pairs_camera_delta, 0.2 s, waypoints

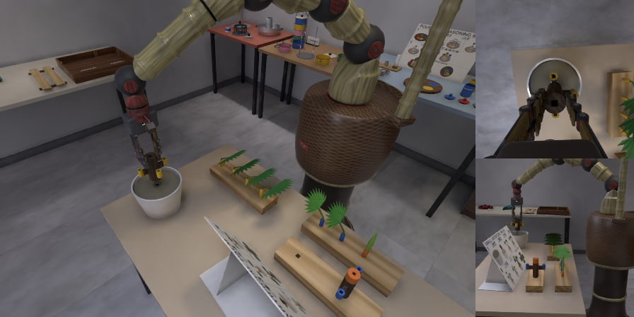R -300 -1 920, -1 77 64, 76 -42 50, 40. Camera 827, 0 -77 -64

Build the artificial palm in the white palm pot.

position x=+0 y=+3 z=+2 rotation rx=-0.4 ry=+0.0 rz=+0.0 grip=-9
